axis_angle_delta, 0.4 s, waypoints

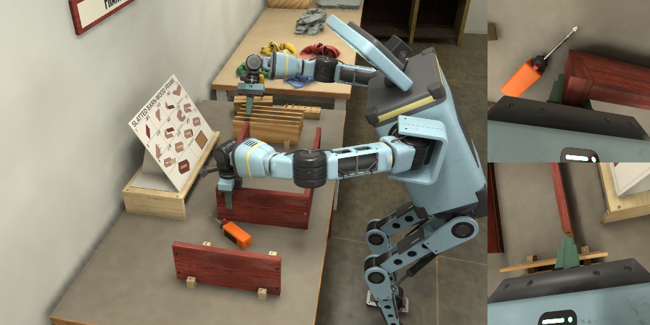R 689 -193 167, -1 56 -83, 100 2 0, 0. L 639 314 74, 1 0 -100, 3 -100 0, 19. Base. Camera 236 1593 1117, 22 -81 -55, -97 -24 -3

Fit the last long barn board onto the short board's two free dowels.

right position: 0.0 -0.1 0.0; rotation: 0.94 -0.34 0.01 0.1; gripper: 0.0
left position: 0.0 -3.4 0.0; rotation: -0.55 -0.12 -0.83 0.2; gripper: 0.0
base: 0.0 0.0 0.0
